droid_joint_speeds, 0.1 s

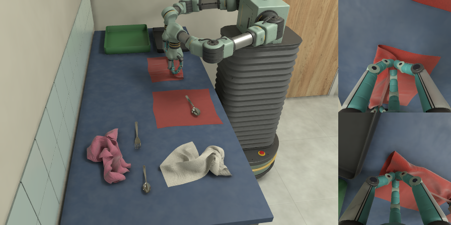R joints 78 29 -78 96 -140 119 115, 518 -127 43, 0 1 -100, 0 100 1, 0, tips 0 -6 146, 7 4 148, -7 7 147. L joints 83 27 -85 93 -133 112 74, 522 110 42, 0 0 -100, 71 70 0, 0, tips 0 5 145, 7 -4 148, -7 -7 146. Torso joints 338. Base. Camera 747 1569 874, -11 -79 -61, -99 13 0

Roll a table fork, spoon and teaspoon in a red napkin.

[-0.05, -0.03, -0.01, -0.12, -0.02, -0.08, -0.05, 0.73, 0.000, 0.000, 0.000, 0.000, 0.000, 0.000, 0.000, 0.000, 0.000, -0.05, -0.03, -0.02, -0.12, -0.02, -0.07, -0.05, 0.64, 0.000, 0.000, 0.000, 0.000, 0.000, 0.000, 0.000, 0.000, 0.000, 0.000, 0.000, 0.000, 0.00]
